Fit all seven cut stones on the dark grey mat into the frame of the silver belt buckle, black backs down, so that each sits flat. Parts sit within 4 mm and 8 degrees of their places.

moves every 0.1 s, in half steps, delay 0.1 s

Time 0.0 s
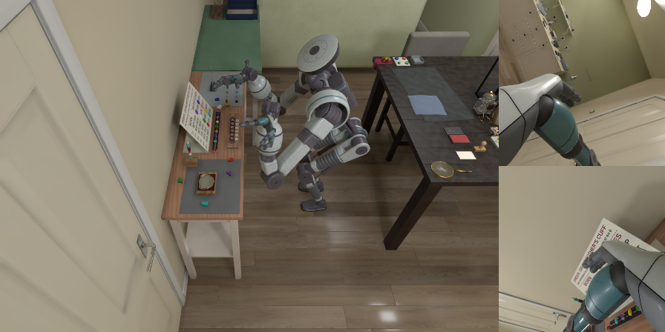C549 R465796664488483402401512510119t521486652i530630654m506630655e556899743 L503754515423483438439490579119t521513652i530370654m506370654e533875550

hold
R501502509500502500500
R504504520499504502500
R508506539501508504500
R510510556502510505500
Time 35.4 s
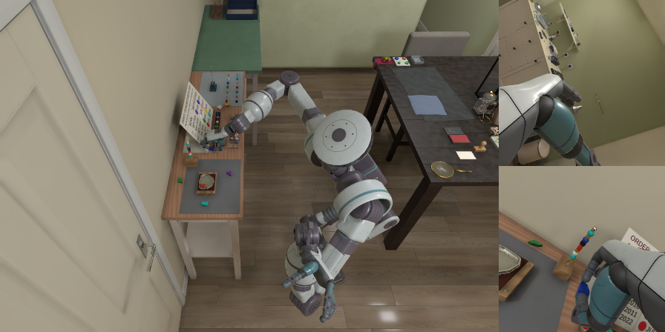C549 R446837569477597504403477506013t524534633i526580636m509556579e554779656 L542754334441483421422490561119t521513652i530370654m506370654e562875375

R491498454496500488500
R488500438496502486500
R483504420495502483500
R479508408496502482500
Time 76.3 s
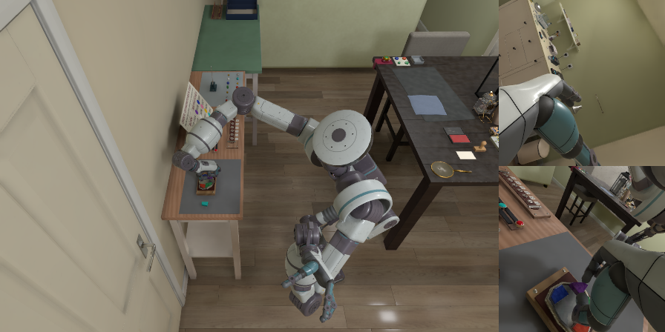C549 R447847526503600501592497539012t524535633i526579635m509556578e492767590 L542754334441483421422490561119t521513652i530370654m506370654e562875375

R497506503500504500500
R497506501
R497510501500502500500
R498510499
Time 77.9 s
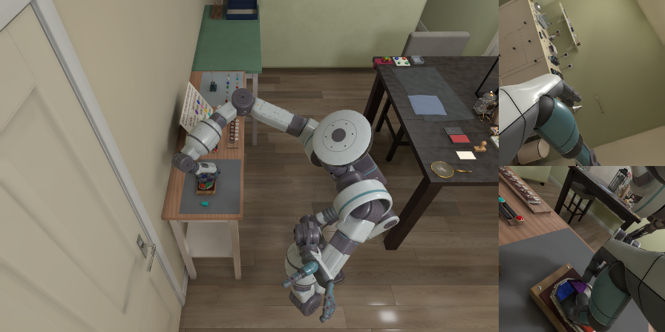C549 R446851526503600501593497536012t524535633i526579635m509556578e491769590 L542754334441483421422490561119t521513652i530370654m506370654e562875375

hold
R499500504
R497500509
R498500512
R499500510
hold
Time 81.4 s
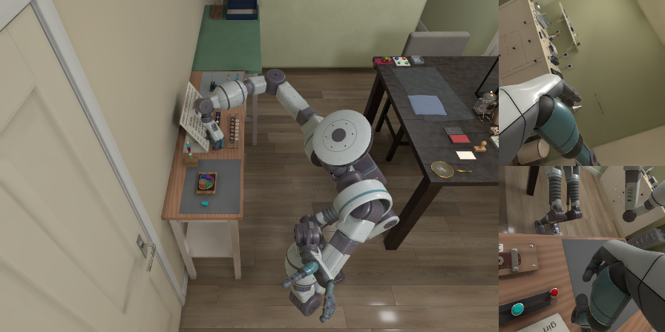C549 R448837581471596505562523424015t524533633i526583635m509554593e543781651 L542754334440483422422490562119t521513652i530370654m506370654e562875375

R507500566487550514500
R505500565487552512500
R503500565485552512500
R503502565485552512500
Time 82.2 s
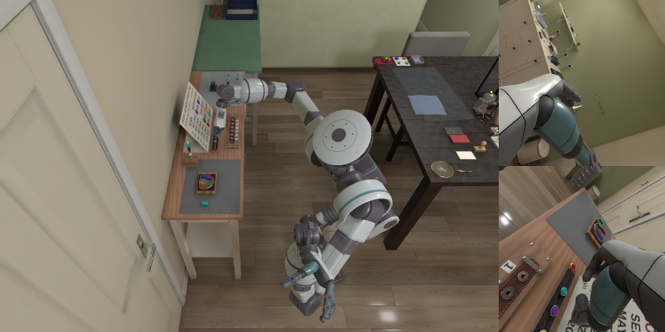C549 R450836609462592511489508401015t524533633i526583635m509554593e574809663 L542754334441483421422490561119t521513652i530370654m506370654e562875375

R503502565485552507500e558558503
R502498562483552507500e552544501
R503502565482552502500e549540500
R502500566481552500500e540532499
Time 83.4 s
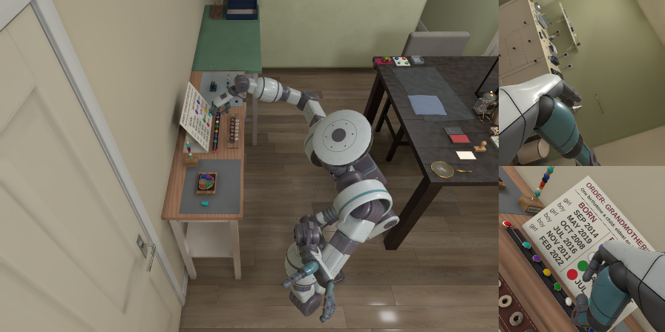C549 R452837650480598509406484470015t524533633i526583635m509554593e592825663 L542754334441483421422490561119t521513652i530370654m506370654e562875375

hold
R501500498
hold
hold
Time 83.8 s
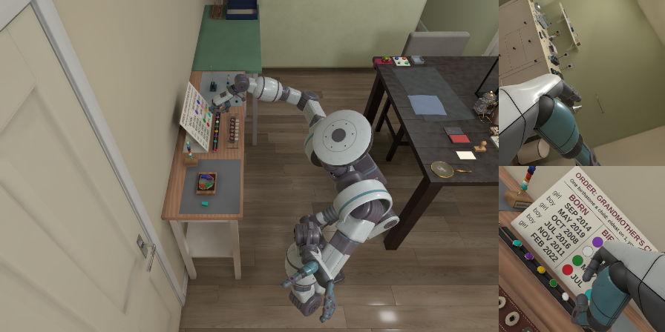C549 R452837651481598510405484472015t524533633i526583635m509554593e592825663 L542754334441483421422490561119t521513652i530370654m506370654e562875375

R500500530493520495500
R500500559486542491500
R500504578484552490500e497484503
R500510580487554489500
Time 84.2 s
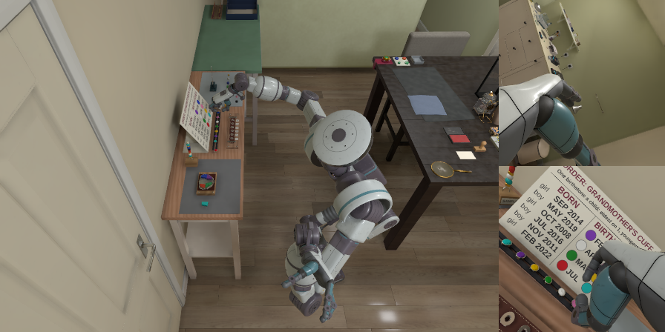C549 R452837658487599507401487491015t524533633i526583635m509554593e591823663 L542754334441483421422490561119t521513652i530370654m506370654e562875375

R501518583489554490500
R502524585493554491500
R503534582496550494500
R503540571497544497500
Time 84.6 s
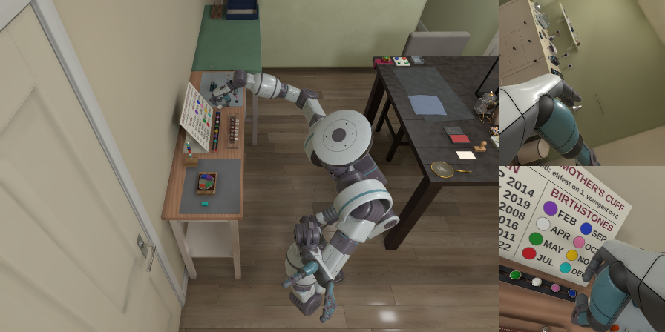C549 R453841675495600502405495530015t524533633i526583635m509554593e589821663 L542754334441483421422490561119t521513652i530370654m506370654e563875375

R502546556501536498500
R501548540503526499500
R501542522e504498501
R501532509e508500501
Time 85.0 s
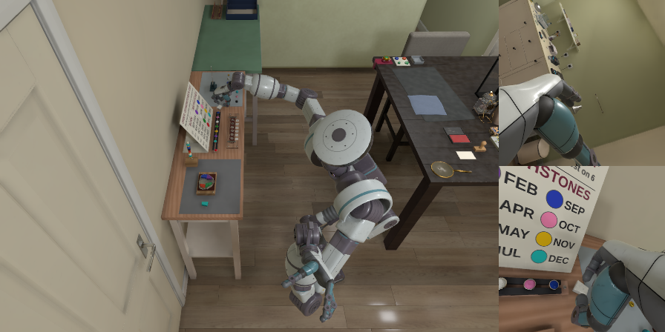C549 R453850686497600502414497551015t524533633i526583635m509554593e590821663 L542754334441483421422490561119t521513652i530370654m506370654e562875375

R501516503e502500501
Re502498501
hold
R500500500
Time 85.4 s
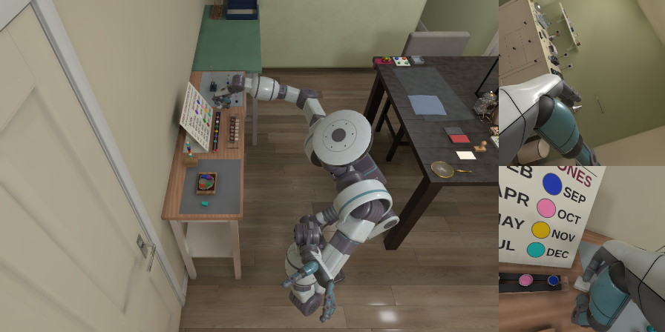C549 R453853686497600502414496551015t524533633i526583635m509554593e590821664 L542754334441483421422490561119t521513652i530370654m506370654e562875375

hold
R499504502
R497506503502502501500
R494508504504500499500
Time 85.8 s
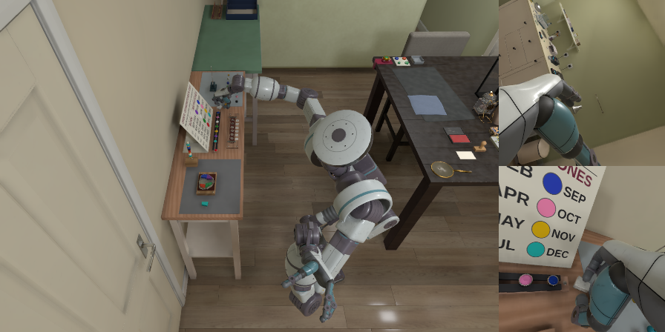C549 R453854687497600503414496551015t524533633i526583635m509554593e590821664 L542754334441483421422490561119t521513652i530370654m506370654e562875375

R495506502506500500500
R495506502506500500500
R495506502
R494506504502500501500
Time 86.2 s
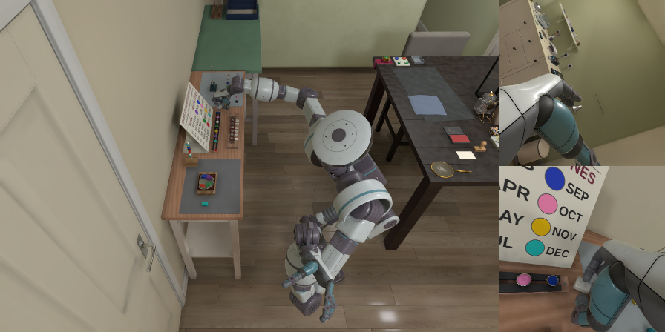C549 R452855688497600507414494551015t524533633i526583635m509554593e590820664 L542754334441483421422490561119t521513652i530370654m506370654e562875375

R497506503
R499506504
R499504504
R499504504
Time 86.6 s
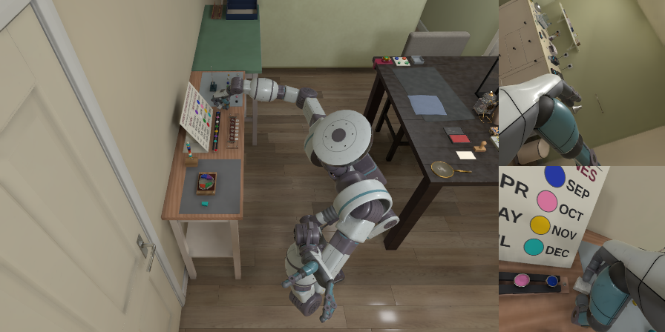C549 R451856689497600507414494551015t524533633i526583635m509554593e589820664 L542754334441483421422490561119t521513652i530370654m506370654e562875375

R499504504
R499506504
R499506504
R500500500i500501501
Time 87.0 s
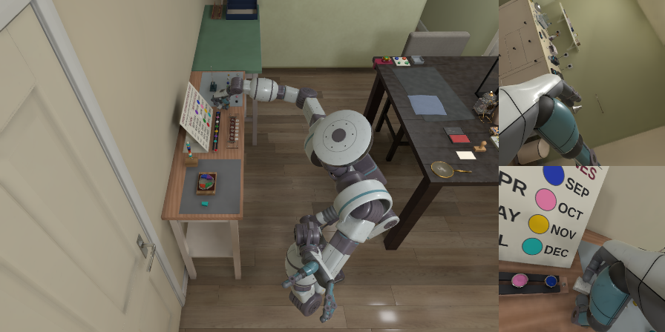C549 R451856689496600507414493551014t524533633i526582634m509554593e589820664 L542754334441483421422490561119t521513652i530370654m506370654e562875375

hold
hold
R500502500i499502501
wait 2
R500500500
R497498501
R489498507
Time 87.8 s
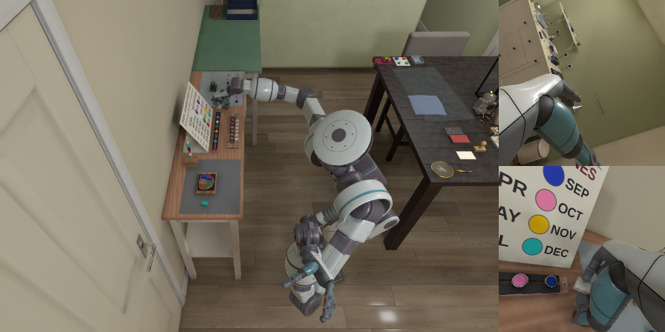C549 R451856689497600507414493551015t524533633i525583636m509554593e589820664 L542754334441483421422490561119t521513652i530370654m506370654e562875375

R484498509
R487504508i500499499
R492512504t500502500i500497499
Rt500505500i501494499
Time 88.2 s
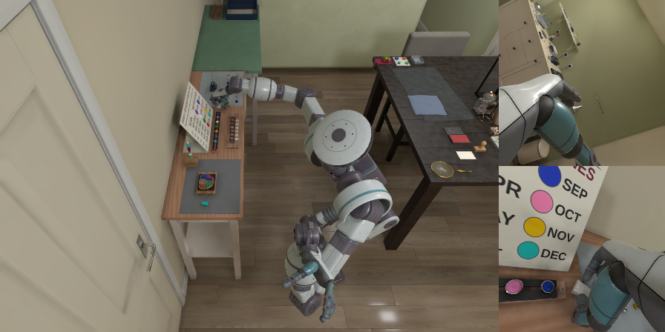C549 R448857690497600507414494551015t524533633i525583635m509554593e587819664 L542754334441483421422490561119t521513652i530370654m506370654e562875375

hold
Ri500495500
Ri500496500
Rt500496500i500501500
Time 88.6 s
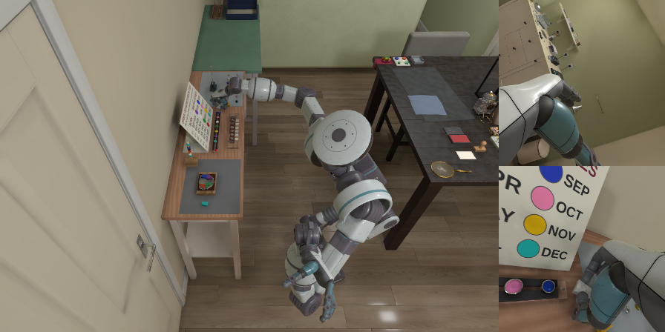C549 R448857690497600507414494551008t524538633i526577635m509554593e587819664 L542754334441483421422490561119t521513652i530370654m506370654e562875375

Rt500500499i500498499m500500499
Rm500500497
Rt501504499i501496499m500499496
Rm500500496
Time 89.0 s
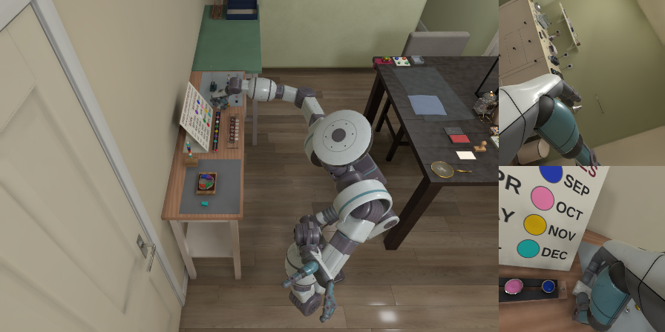C549 R448857690497600507414494551008t524537633i526576635m509554591e587819664 L542754334441483421422490561119t521513652i530370654m506370654e562875375

Rm500500497
Rt500503499i500496499m500501497
Rt500504499
R500500500t500505498i501495498m500500497
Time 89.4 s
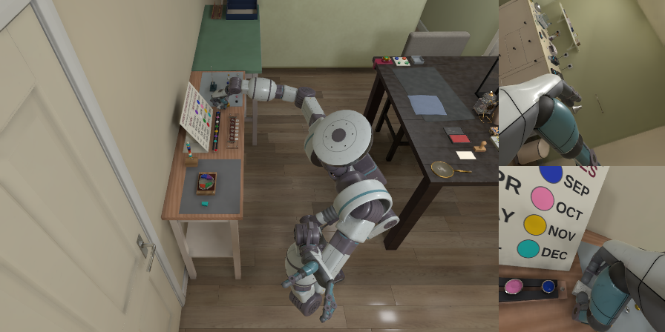C549 R448857690497600507414494551008t524537633i526576635m509555586e587819664 L542754334441483421422490561119t521513652i530370654m506370654e562875375

R501490498t500506498i501494498
R499474496
R499456485500502500500t500507497i501493497m500500498
R498442470500506500500t501508497i502492496m500501497
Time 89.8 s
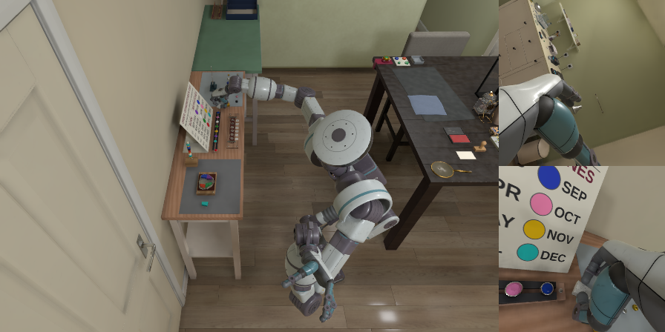C549 R448853689497600507414494551007t524537633i526575636m509555584e586818664 L542754334441483421422490561119t521513652i530370654m506370654e562875375

R496436446502510501500
R495436422503514503500t501509497i502491496m500501497
R493444398507518511500e491486501
R493456381509520518500
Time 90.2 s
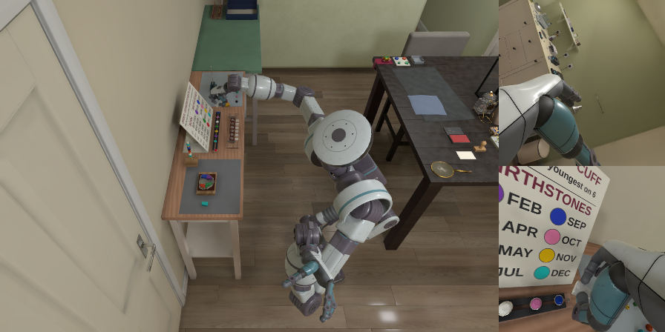C549 R447840674493599510420489559008t524537634i527575636m509556580e584817664 L542754334441483421422490561119t521513652i530370654m506370654e562875375

R494476371509522522500
R495490369508522526500
R496500367507524530500
R496502367503524533500e461470497
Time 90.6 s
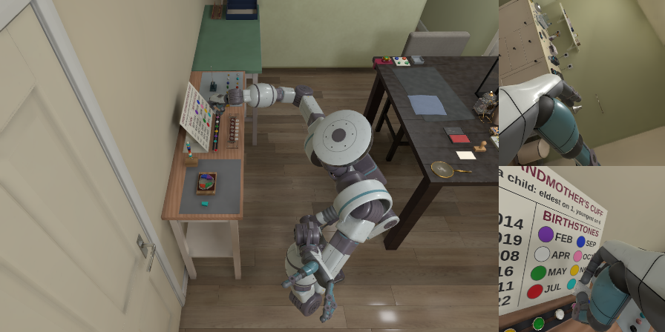C549 R446836648477596519435471570008t524537634i527575636m509556580e581815664 L542754334441483421422490561119t521513652i530370654m506370654e562874375

R496502367498524531500e443452495
R495502369493524527500e423434490
R492504370488524517500
R489502369483524511500
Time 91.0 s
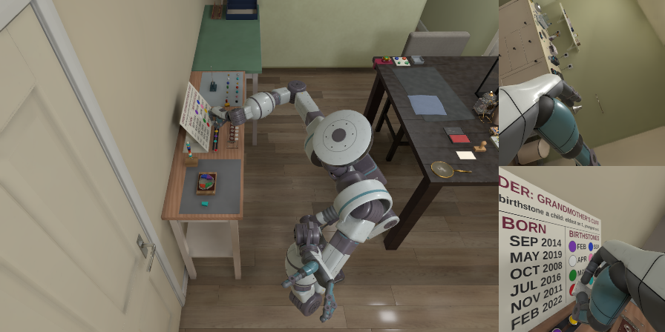C549 R444837621461590521455462581008t524537634i527575636m509556580e566803661 L542754334441483421422490561119t521513652i530370654m506370654e562874375

R488500371481526506500
R490500371480526504500
R490498371478526497500
R488498371478524490500
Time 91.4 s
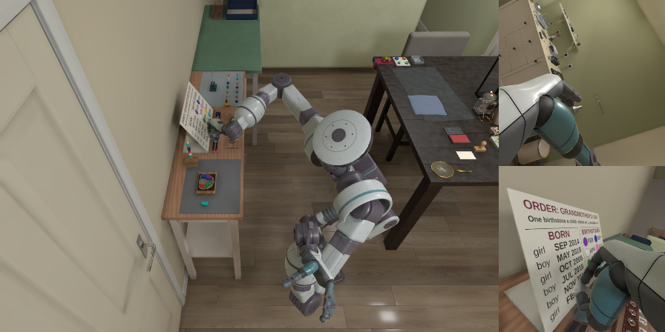C549 R442837594461591515472473592008t524537634i527575636m509556580e541784650 L542754334441483421422490561119t521513652i530370654m506370654e562874375

R484496369477524481500e381426405
R483498371478526473500e384442396
R483498371481526468500
R482500369484522467500e399440376
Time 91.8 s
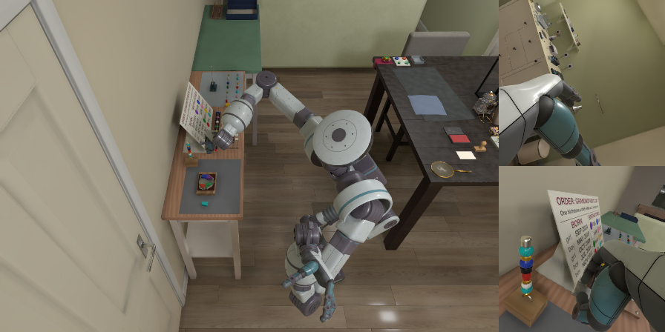C549 R440837567477597508487489599008t524537634i527575636m509556580e517771630 L542754334441483421422490561119t521513652i530370654m506370654e562874375

R484502369488522468500e410438369
R485504374493520472500
R487512385497518478500e433462375
R489518399497514484500e448470389
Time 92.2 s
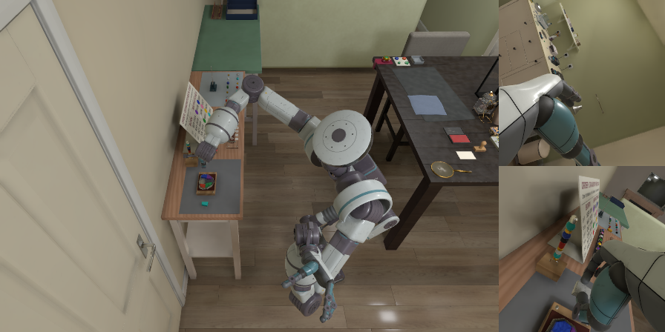C549 R438839541497600504500496600008t524537634i527575636m509556580e500760603 L542754334441483421422490561119t521513652i530370654m506370654e562874375

R492522419498510493500e461490417
R496528439499506497500
R498530463
R498522480
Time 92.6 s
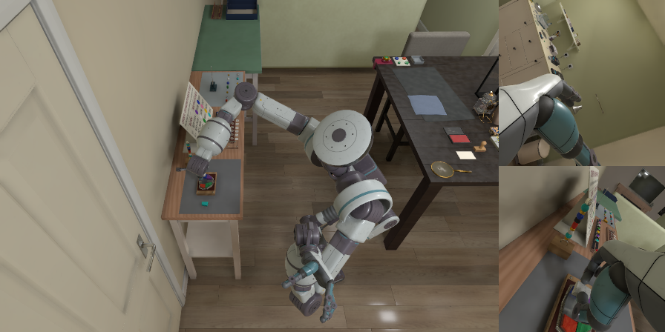C549 R437844527501600504505496600008t524537634i527575636m509556580e493760588 L542754334441483421422490561119t521513652i530370654m506370654e562875375

R500514494
hold
hold
hold
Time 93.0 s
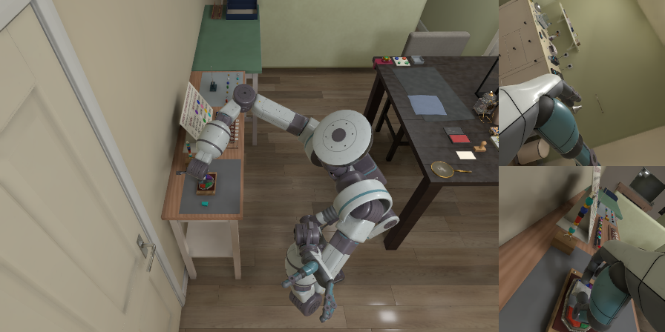C549 R437846526501600504505496600008t524537634i527575636m509556580e492761588 L542754334441483421422490561119t521513652i530370654m506370654e562875375

hold
R500502500
R500504500499502502500
R503506499
R503508499
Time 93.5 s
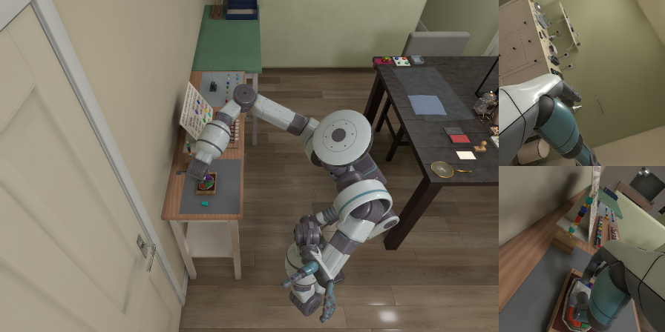C549 R437846526500600503506497600008t524537634i527575636m509556580e492761588 L542754334441483421422490561119t521513652i530370654m506370654e562875375

R500508500
R500506500
R500506500
R500506500
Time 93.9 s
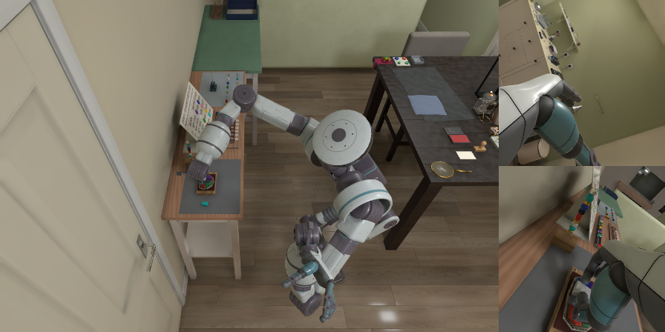C549 R437848526500600503506497600008t524537634i527575636m509556580e492762588 L542754334441483421422490561119t521513652i530370654m506370654e562875375

R504506501
R505504504
R505504504
R501504503
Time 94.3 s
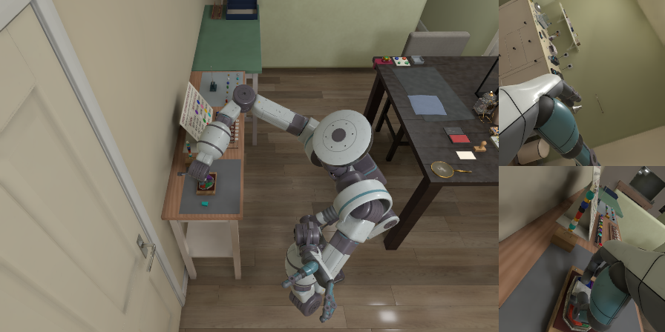C549 R438849527500600503506497600008t524537634i527575636m509556580e492762588 L542754334441483421422490561119t521513652i530370654m506370654e562875375

R500506500
R499504502
hold
hold
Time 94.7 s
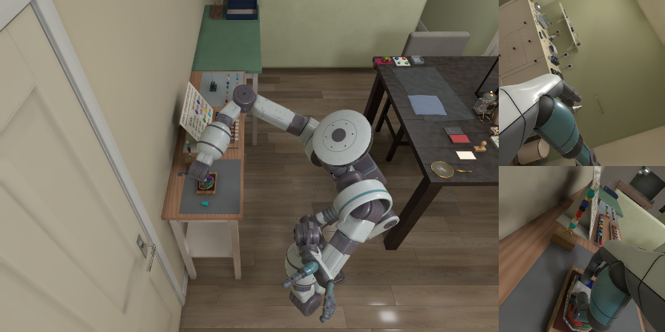C549 R438850527500600503506497600008t524537634i527575636m509556580e492762589 L542754334441483421422490561119t521513652i530370654m506370654e562875375

hold
Rt501505498i501495498m500500499
Rt500501500i500499500m500500499
Rt500499500i500501500m500500501
Rm500500501
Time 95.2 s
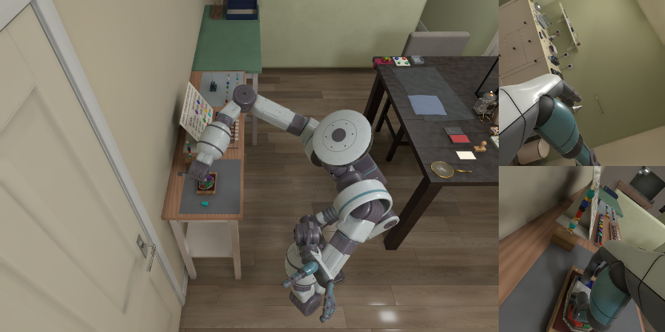C549 R438850527500600503506497600008t524537634i527575636m509556579e492762589 L542754334441483421422490561119t521513652i530370654m506370654e562875375

Rt500498500i500502500
Ri499504500m500499503
Rt500500499m500499507
Rt500501500m500499509
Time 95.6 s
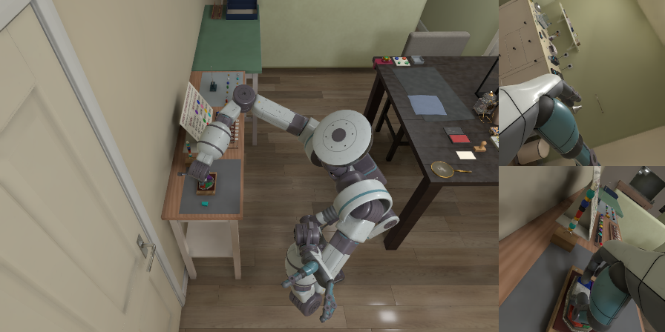C549 R438850527500600503506497600011t524535634i527579636m509555582e492762589 L542754334441483421422490561119t521513652i530370654m506370654e562875375

Rm500500507
R500496500t500501500i500500499m500500506
R501490498
R500480494
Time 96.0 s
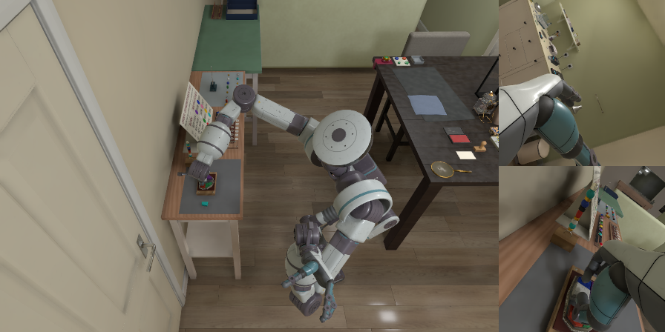C549 R438849527500600503506497600010t524537633i526580635m509554591e492762589 L542754334441483421422490561119t521513652i530370654m506370654e562875375

R502474488500494500500
R505470479500486500500e503488497
R508472471500476500500t500496500i499504500e505484498
R508476465499466502500t500493500i499506500e505484498
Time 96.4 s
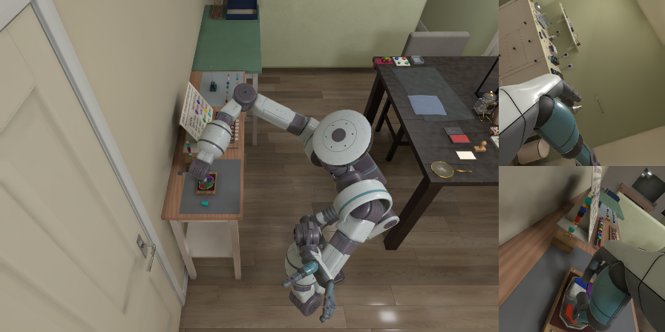C549 R439844524500600503499497600010t524537633i526580635m509554592e493759588 L542754334441483421422490561119t521513652i530370654m506370654e562875375

R509480461499456502500t500494500e506484500
R512486460501450503500
R512490460501448503500i500501500
R512492460499448504500
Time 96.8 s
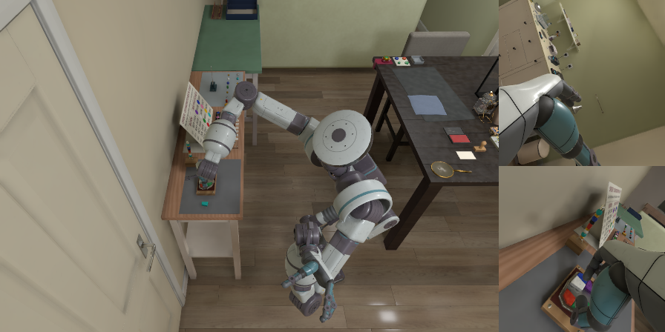C549 R440840516497600504468496595019t524530633i525585635m509554592e495755588 L542754334441483421422490561119t521513652i530370654m506370654e562875375

R509494461499448504500
R511496463499448502500e509498518
R511500463500448500500
R508504465501448498500
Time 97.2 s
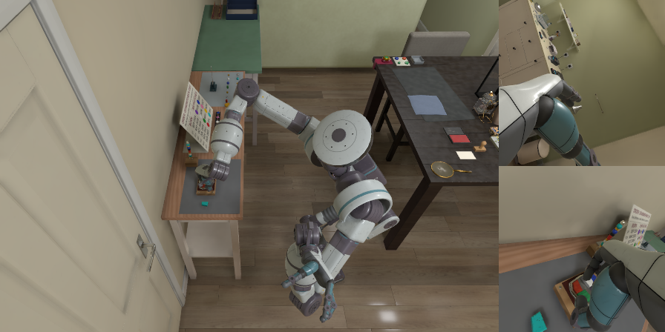C549 R443839507495600502435495576019t524530633i525586635m509554592e496754591 L542754334441483421422490561119t521513652i530370654m506370654e562875375

R508508465501446498500
R509510463501446498500
R509512463499448497500e506514525
R509516463499448497500
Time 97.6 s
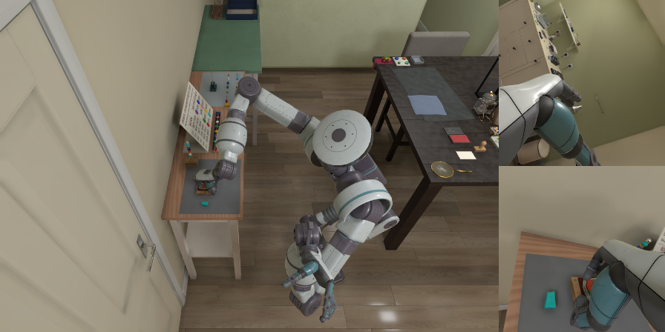C549 R444841500496600502411495546019t524530633i525586635m509554592e498754594 L542754334441483421422490561119t521513652i530370654m506370654e562875375

R508522465499450497500
R509526467498454499500
R507530473498462499500
R505536479498472499500
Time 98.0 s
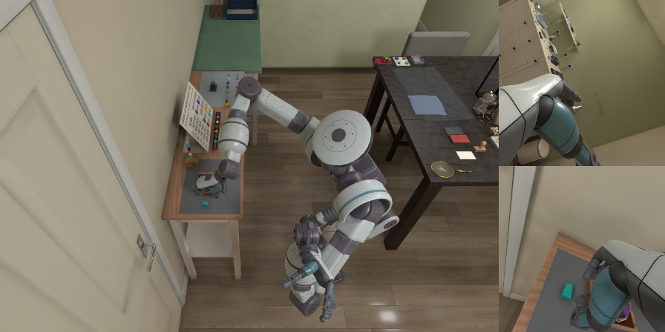C549 R446845492496600501401496513019t524530633i525586635m509554592e498757597 L542754334441483421422490561119t521513652i530370654m506370654e562875375

R503536484498484499500
R501532490
R502522494498498499500
Re496516505
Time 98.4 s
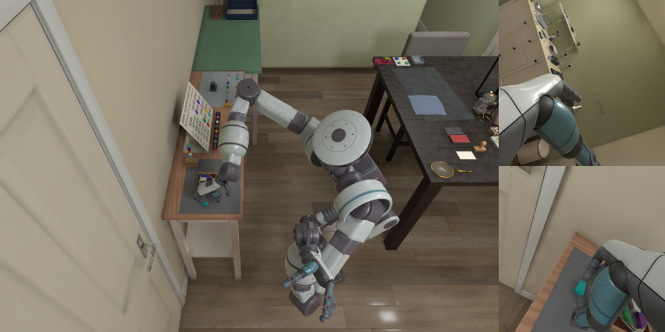C549 R447852489497600500400497502019t524530633i525586635m509554592e497760596 L542754334441483421422490561119t521513652i530370654m506370654e562875375

R499502502
hold
hold
R500502500
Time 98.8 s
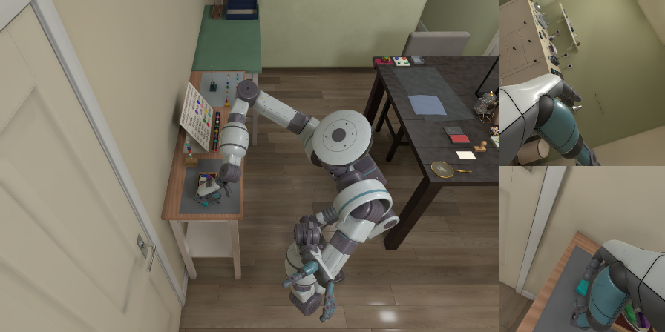C549 R447852489497600500400497502019t524530633i525586635m509554592e496762597 L542754334441483421422490561119t521513652i530370654m506370654e562875375

R497506501
R496508505500502500500
R494508506
R494508504
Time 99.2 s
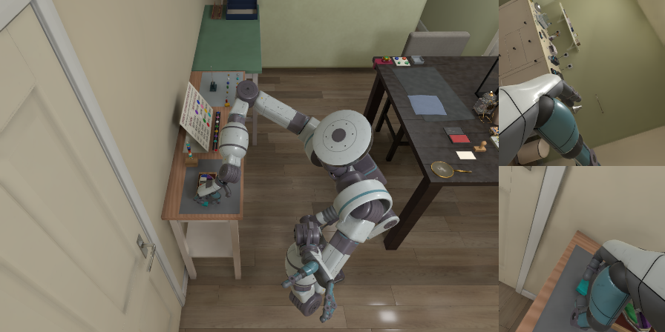C549 R446854490497600500400497503019t524530633i525586635m509554592e496762597 L542754334441483421422490561119t521513652i530370654m506370654e562875375

R494508504499502502500
R496506505
R497504503
R497504501
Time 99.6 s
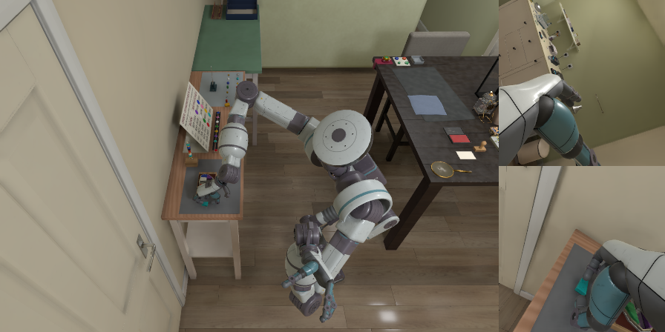C549 R445855491496600500400496504019t524530633i525586635m509554592e496763598 L542754334441483421422490561119t521513652i530370654m506370654e562875375

R497504501
R497504503
R497504503
R497504503
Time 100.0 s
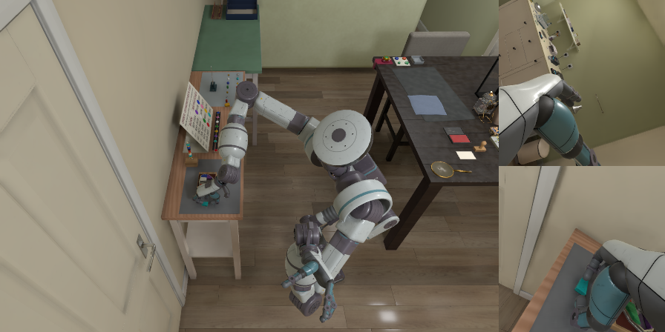C549 R445856491496600500400496504019t524530633i525586635m509554592e496763598 L542754334441483421422490561119t521513652i530370654m506370654e562875375

R497504501
R496506501
R495506502
R500500500
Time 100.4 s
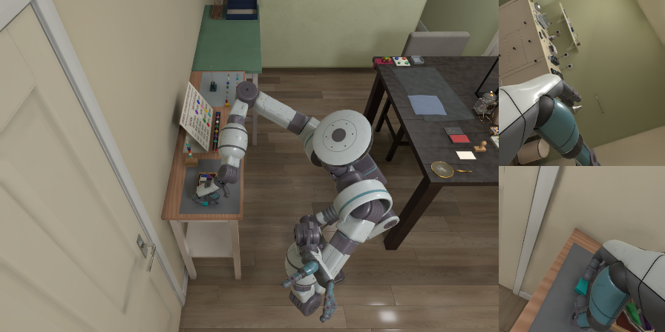C549 R444856491496600500400496504019t524530633i526585634m509554592e496764598 L542754334441483421422490561119t521513652i530370654m506370654e562875375

R503500499i499502502
hold
hold
hold
